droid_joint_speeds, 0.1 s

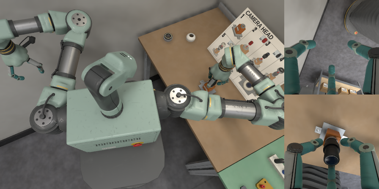R joints 91 111 -96 130 -126 104 -20, 213 -509 914, 0 0 -100, -99 -12 0, 46, tips 0 -31 146, 27 16 147, -26 15 146. L joints 98 -23 68 129 21 131 97, 322 359 1079, 1 0 -100, -27 -96 -1, 81, tips 0 49 146, 42 -24 146, -42 -24 146. Torso joints 354. Base. Camera -168 -63 1781, 39 -6 -92, -15 -99 0

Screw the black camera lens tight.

[-0.40, -0.02, 0.26, 0.00, 0.13, -0.23, -1.94, 0.68, 0.000, 0.000, 0.000, 0.000, 0.000, 0.000, 0.000, 0.000, 0.000, 0.00, 0.00, 0.00, 0.00, 0.00, 0.00, 0.00, 0.42, 0.000, 0.000, 0.000, 0.000, 0.000, 0.000, 0.000, 0.000, 0.000, 0.000, 0.000, 0.000, 0.00]
